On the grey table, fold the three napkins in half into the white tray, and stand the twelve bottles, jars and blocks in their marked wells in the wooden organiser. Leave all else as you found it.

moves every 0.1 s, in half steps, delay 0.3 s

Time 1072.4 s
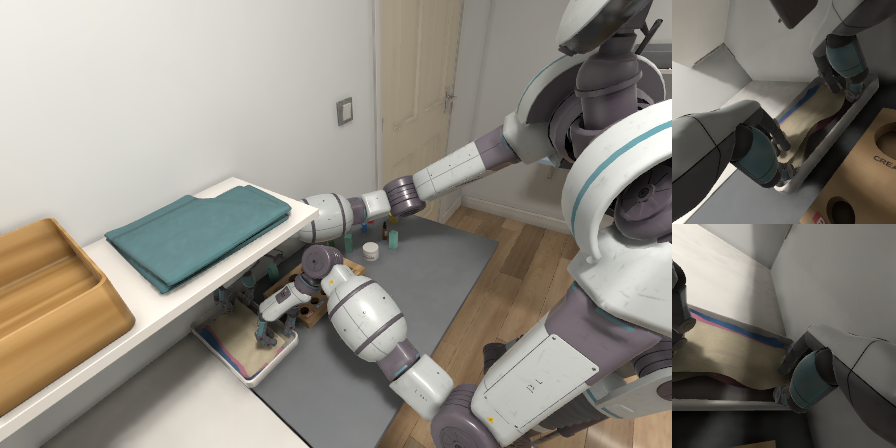C534 R408681416488599494411486456021t522538653i530579655m506579655e543634472 L444681385486599493588515546022t521463653i530421654m506421654e546668318

R503502505 L503500505t500502500
hold
Rt499497501
Lt501503501
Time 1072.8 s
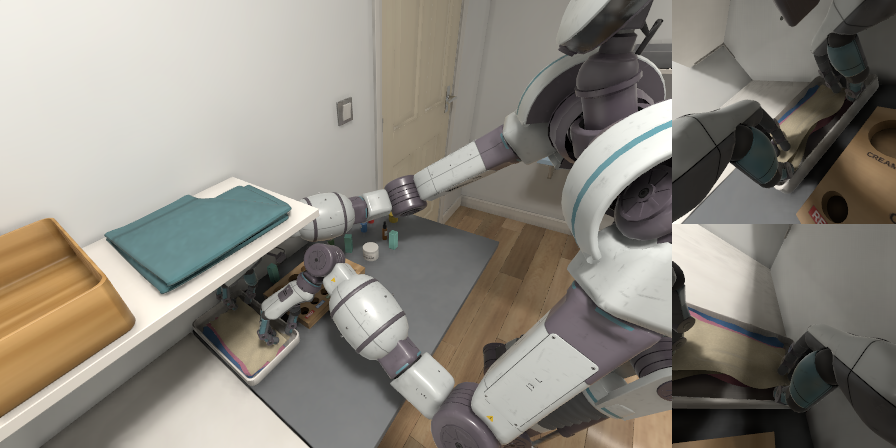C534 R409681418488599494411486456021t522538653i530579655m506579655e544634474 L445681387486599493588515546021t521462653i530421654m506421654e546668319

hold
R501500502t499497500 L500498500
R500490500t498496500 L499490498
R499476498498500501500 L498478497
R501460497498500504500t499498500 L501462497498500504500t499500500
R503454498495500508500t501501500 L506452499495500508500t499499500
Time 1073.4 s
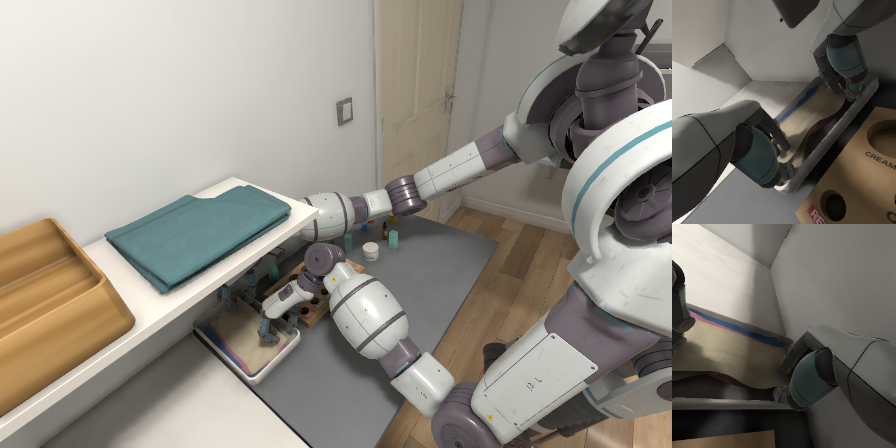C534 R409681418488599494411487456022t522537653i530579655m506579655e544634474 L445681387486599493588515546023t522464653i530421654m506421654e546668319

R511454498494500513500t501502500e521504527 L516450499493500511500e490494492
R518458498491500515500 L523452500494500513500e493496488
R518470498491500512500 L523464502495500510500
R513480499494498509500 L518478503495500508500
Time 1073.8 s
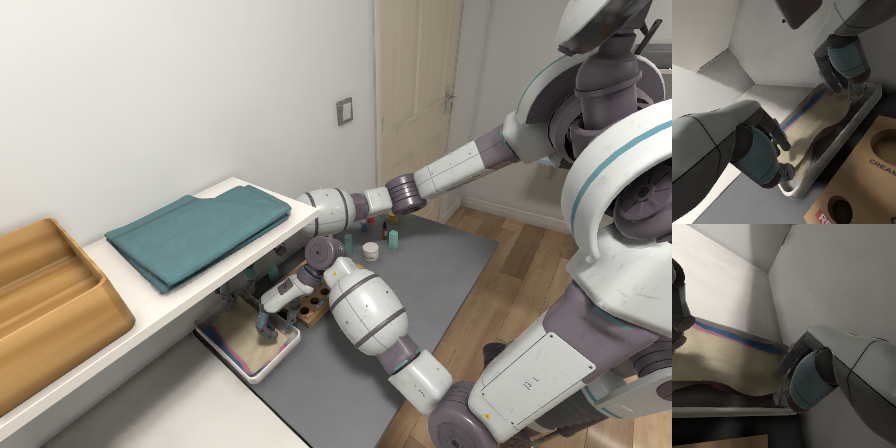C534 R409672418484598492412482456024t521535654i530579655m506579655e546634477 L446672386483598491587520545023t521464654i530421654m506421654e544667318

R506490499 L508490502
hold
R499502498500500500500
L500500500
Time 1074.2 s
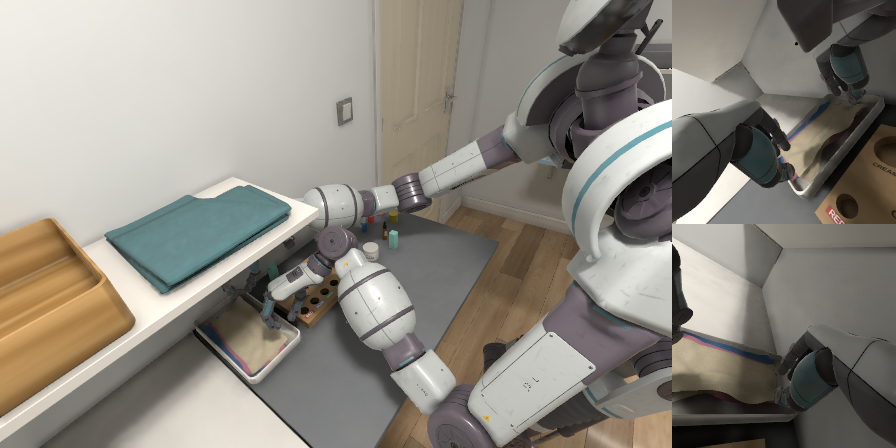C534 R412666418476596487414472457023t521536654i530579655m506579655e551636481 L450665386475596487585528544023t521464654i530421654m506421654e544667317

L502500499
L509498492500504500500
L520498483500508500500
L531496474500512500500
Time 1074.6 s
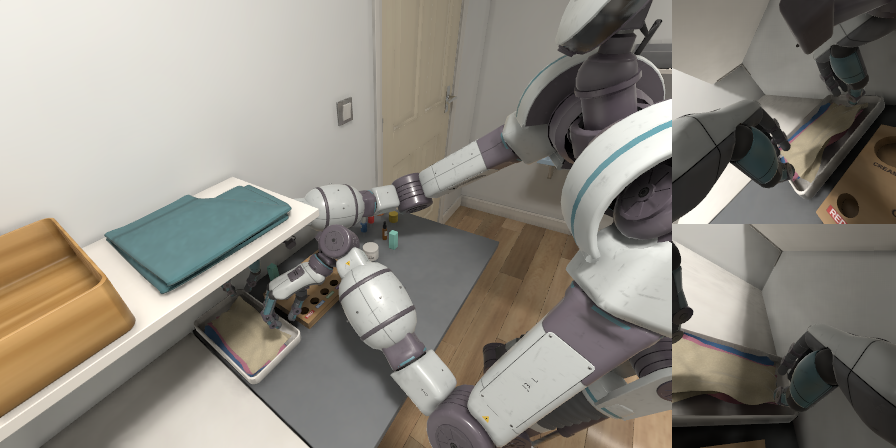C534 R412666417476596487414472457023t521536654i530579655m506579655e551636481 L450665386476596487585528544023t521464654i530421654m506421654e544667317

L540496466500516500500
L545494463500520500500e531500424
L543496464500520500500e529496426
L533498473502514499500e524496443
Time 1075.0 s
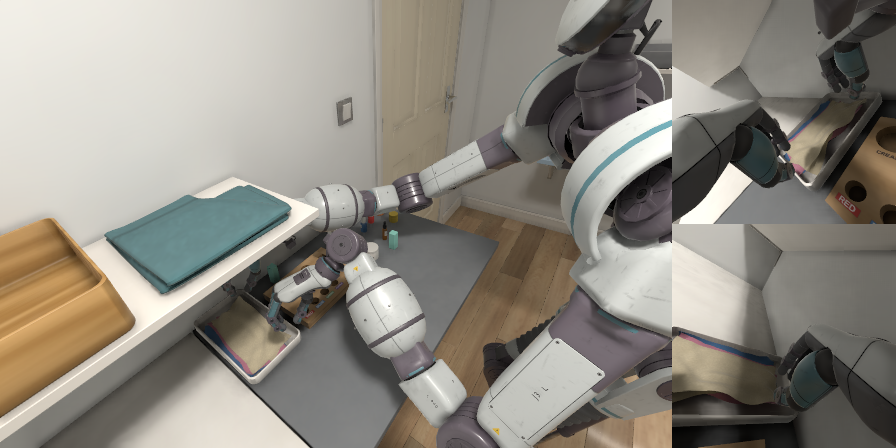C534 R412666417476596487414472457023t521536654i530579655m506579655e551636481 L454665382474596489588528538023t521464654i530421654m506421654e547668312

L522500482502510499500
L511498491
hold
hold
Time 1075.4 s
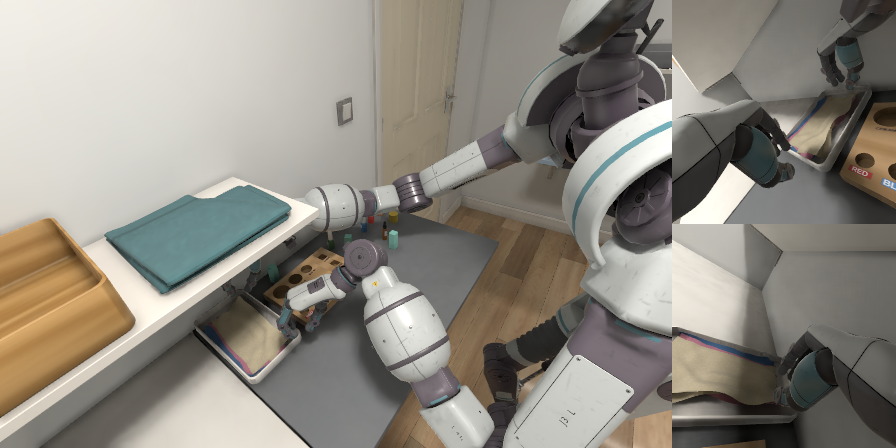C534 R412666417476596487414472457023t521536654i530579655m506579655e551636481 L463664375473596493592528527023t521464654i530421654m506421654e554668295

hold
hold
hold
L499502498
hold
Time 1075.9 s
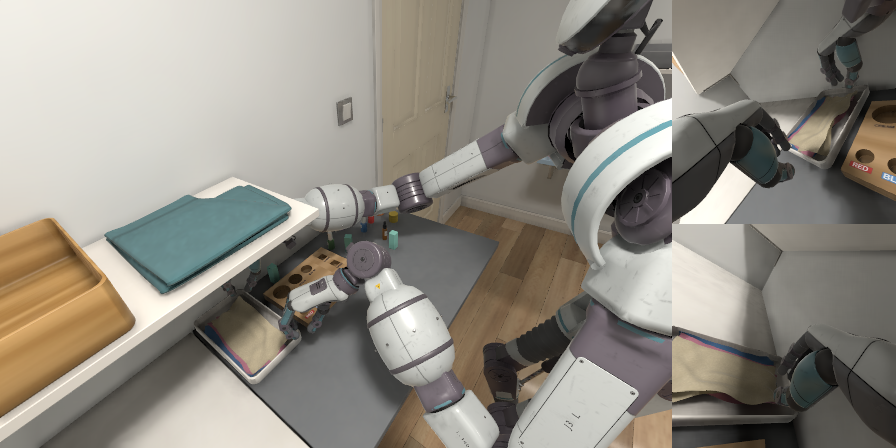C534 R412666417476596487414472457023t521536654i530579655m506579655e551636481 L463664375473596493592528526023t521464654i530421654m506421654e555668295

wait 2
L488500507499498498500
L473502514t500501500i500499500m500499500
L459506525501498497500
L449512532501496494500i500499500m500499500
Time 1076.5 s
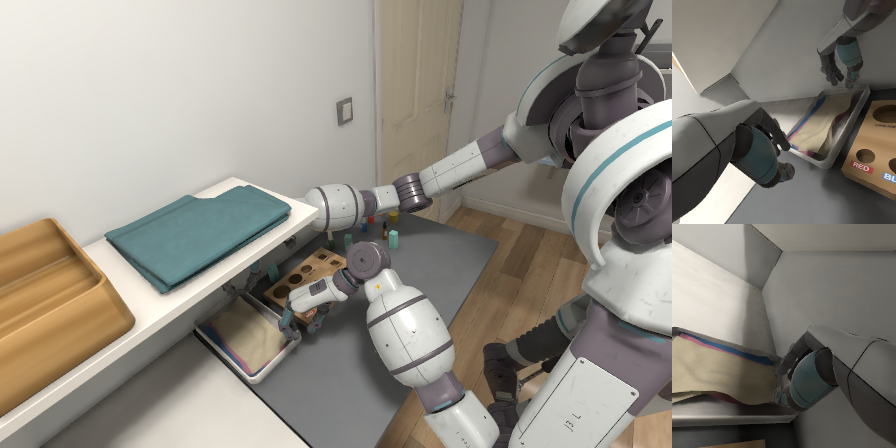C534 R412666417476596487414472457023t521536654i530579655m506579655e551636481 L463664375473596493592528526023t521464654i530421654m506421654e554668296

L447516533501494494500t500502500i500498500m500498500e464494548
L450518533501496494500t500501500e465494543
L453522531501496494500t500501500e471494541
L455526530503496493500e477494542
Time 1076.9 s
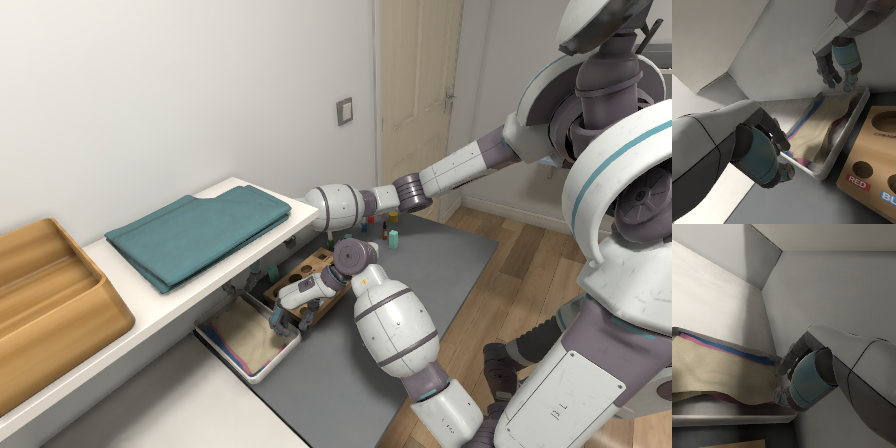C534 R412666417476596487414472457023t521536654i530579655m506579655e551636481 L454666380477597492593524529025t521465654i530420654m506420654e548667305

L456534527505496492500e482494539
L462540526504496491500e484496536
L471536518503496493500
L481524512502498496500
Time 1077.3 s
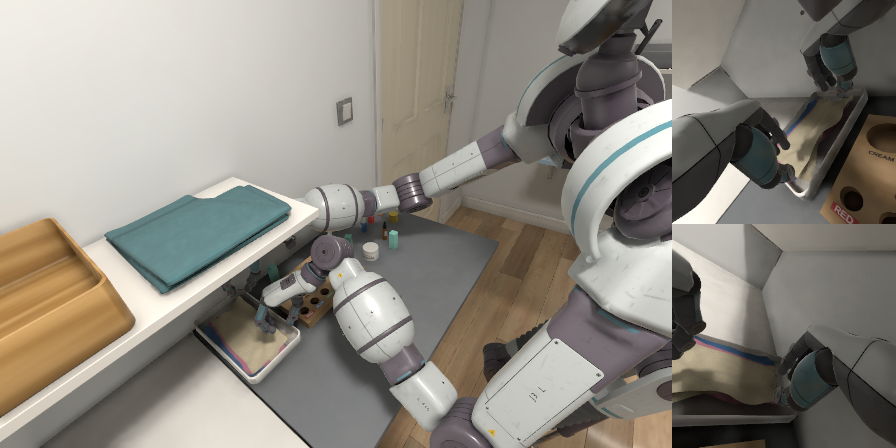C534 R412666417475596487414472457023t521536654i530579655m506579655e551636481 L444671387482598493593519532027t521466654i530418654m506418654e542666314

L491512505
L498502501502500499500
hold
hold
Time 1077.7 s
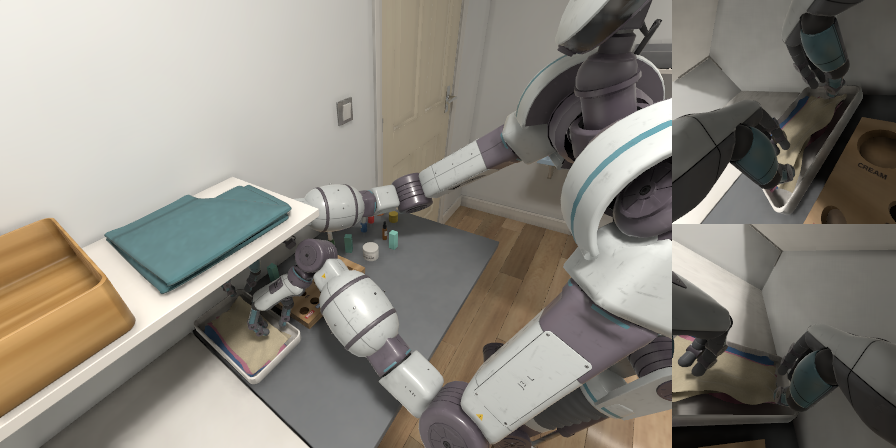C534 R412666417476596487414472457023t521536654i530579655m506579655e551636481 L439678390487599494593514535027t521466654i530418654m506418654e540665318

L501504502
L501508502
L501514502
L501516502501500502500
